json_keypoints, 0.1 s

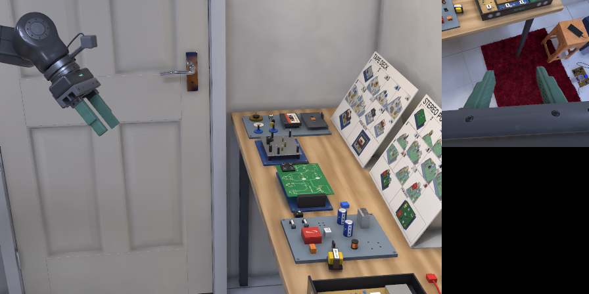R 501 -30 1236, 58 -32 -75, -29 -94 17, 56. Base. Camera 613 -1221 1728, 9 90 -42, 99 -10 -1
{"arm": {"points": [431.4, 8.5, 1325.9, 512.4, 6.0, 1229.6, 490.3, -65.5, 1242.9]}, "base": [0.0, 0.0, 0.000]}

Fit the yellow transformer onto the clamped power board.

{"arm": {"points": [447.9, 38.6, 1353.2, 526.9, 51.3, 1256.1, 513.2, -22.9, 1265.0]}}
